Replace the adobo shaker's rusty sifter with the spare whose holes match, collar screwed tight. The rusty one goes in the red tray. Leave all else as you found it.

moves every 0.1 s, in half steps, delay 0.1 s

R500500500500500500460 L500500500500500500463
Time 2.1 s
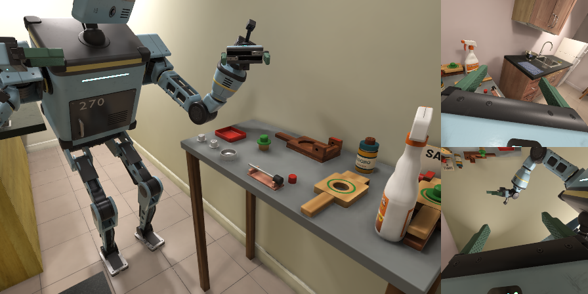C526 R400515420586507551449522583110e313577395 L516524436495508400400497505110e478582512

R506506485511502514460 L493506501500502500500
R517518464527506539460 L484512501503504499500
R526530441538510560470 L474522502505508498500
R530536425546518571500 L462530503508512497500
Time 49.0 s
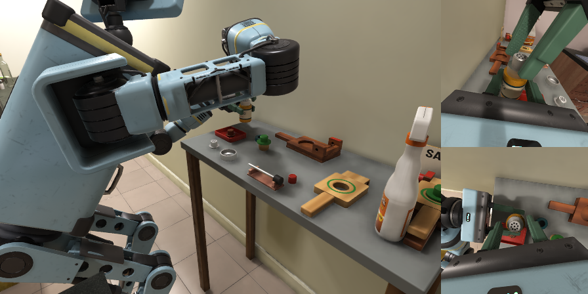C526 R521561476517595527584500446058e527521387 L521571472557519420418500442044e432604491

hold
R501488498
R503468495
R513466475491492504500
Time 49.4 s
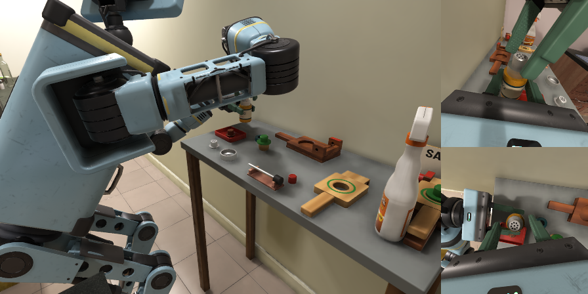C526 R522558476517595527584500446059e527520387 L522571472557519420418500442044e432604491

R530482446475478509500
R539508430464468513500
R533530432461464518500
R527552444469472516500
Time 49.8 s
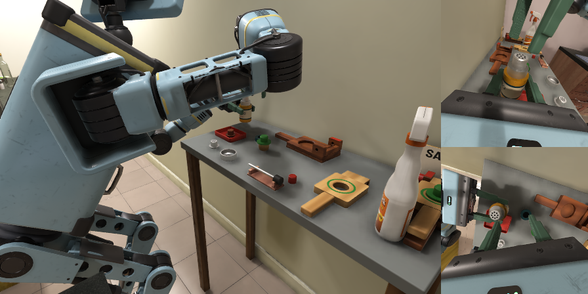C526 R529559462504600506594499465059e527520384 L522571472557519420418500442044e432604491

R523574460
R517588475497498501500
R510588485
R504576493500500500500
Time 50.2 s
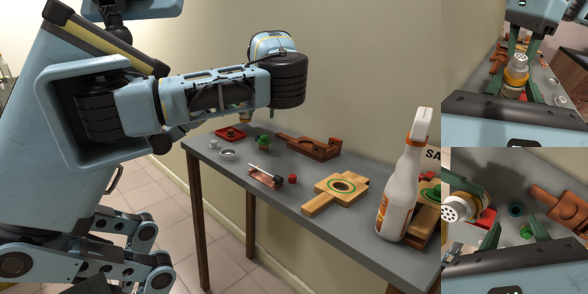C526 R532577456500600500596500470059e529529380 L522571472557519420418500442044e432604491

R501558498
R500536500
R500514500
hold
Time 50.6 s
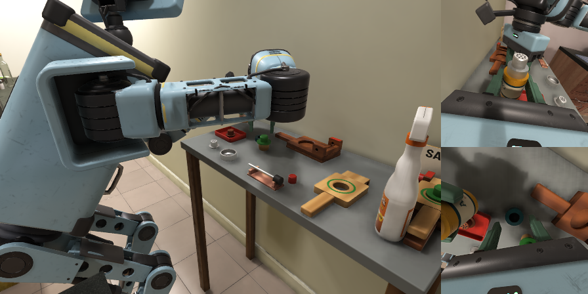C526 R533585456500600500596500470059e530534379 L522571472557519420418500442044e432604491

hold
R499516502
R499532502
R499538502
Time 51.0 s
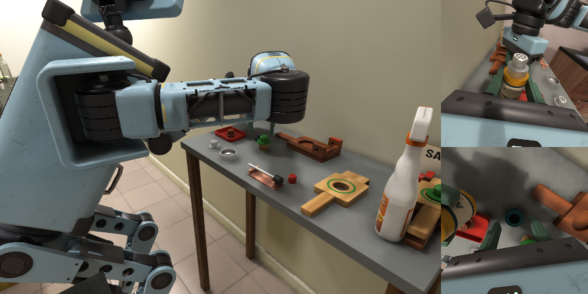C526 R532589456500600500596500470059e530536379 L521571472557519420418500442044e432604491

R500530500
R500518500
hold
hold
